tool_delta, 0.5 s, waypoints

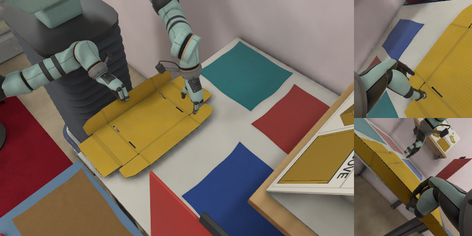R -190 748 607, 25 94 -23, 68 -34 -64, 0, tips 15 34 89, 16 46 91, 5 38 52. L 31 700 556, -17 96 24, -55 -29 78, 33, tips 13 -8 106, 13 -71 107, 5 -36 61. Base. Camera 780, -1 81 58, 100 1 0

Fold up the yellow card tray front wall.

R500498503497499501501t500504499i501496498m500500500 L509472501494503492491t501490493i501510492m500500499 B499500500
